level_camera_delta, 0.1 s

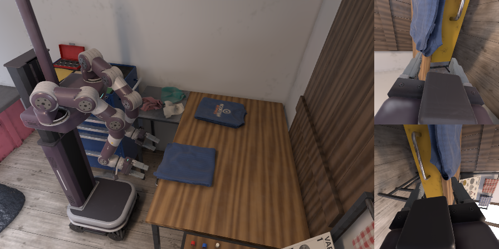R -209 1061 860, 92 37 -11, 37 -93 -4, 72. L -167 1061 1079, 89 38 -24, -37 93 9, 72. Base. Camera 1865, 2 64 77, 100 -3 0

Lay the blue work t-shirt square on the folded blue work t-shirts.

R506500500500500500501 L507500497500500500503
